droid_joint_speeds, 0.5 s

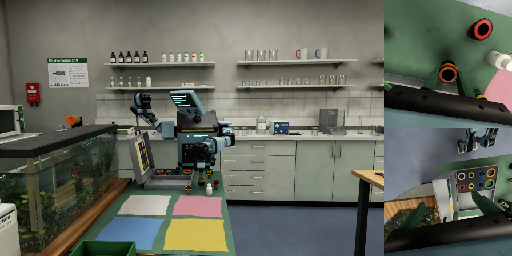R joints 48 129 15 110 -42 103 -155, 320 -400 385, 0 0 -100, 0 100 0, 110. L joints 121 -2 -93 49 91 -87 -45, 625 -7 53, 0 0 -100, 99 -11 0, 40. Torso joints 335. Base. Camera 2184 -128 579, -99 4 -12, 4 100 -1

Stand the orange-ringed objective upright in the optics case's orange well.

[0.00, 0.00, 0.00, 0.00, 0.00, 0.00, 0.00, 0.00, 0.17, 0.15, 0.04, 0.58, 0.11, -0.10, 0.43, 0.70, 0.001, 0.000, 0.000, 0.000]
